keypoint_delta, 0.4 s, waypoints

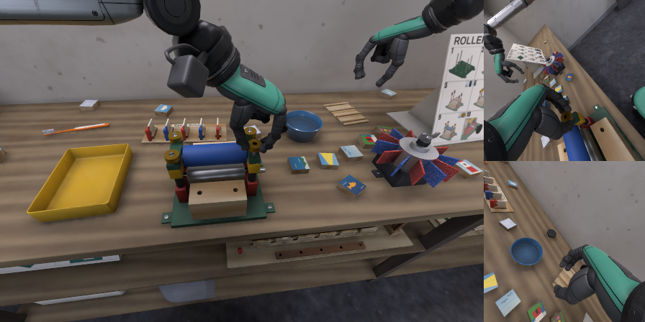R 326 201 499, -1 100 0, -53 -1 85, 38, tips 15 21 124, 24 73 126, 6 73 125, -10 40 66, -21 39 60. L 30 230 270, -1 100 8, -99 0 -13, 17, tips 15 -28 124, 24 -58 125, 6 -63 125, -10 -43 56, -22 -42 51. Base. Head -7 36. Camera 393, 1 71 70, 100 -2 0

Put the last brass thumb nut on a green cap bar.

R500500500502500496498500504t500500500i500500500m500500500r500500500l500500500 L500505500516501503485501499t501488497i499506499m500506498r500500500l501500500 B500500500 E499500
